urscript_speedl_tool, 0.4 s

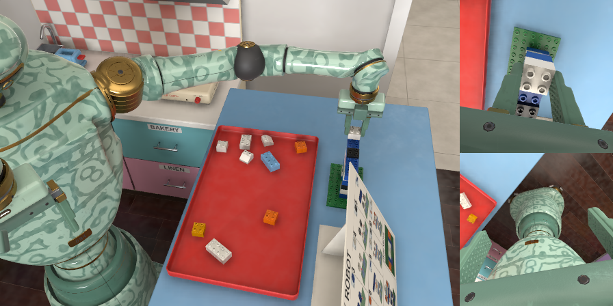R -304 491 297, 0 100 0, -75 0 -67, 110. L 293 800 819, 0 100 0, 97 0 -23, 30. Base. Camera 964, -4 73 69, 100 6 0

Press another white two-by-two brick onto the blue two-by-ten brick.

speedl(in_tool([0.000, 0.000, 0.000, 0.00, 0.00, 0.00]), a=5) # right
rq_move(0) # right
speedl(in_tool([-0.001, 0.004, 0.004, 0.00, 0.00, 0.00]), a=5) # left
rq_move(255) # left
set_base([0.000, 0.000, 0.000])
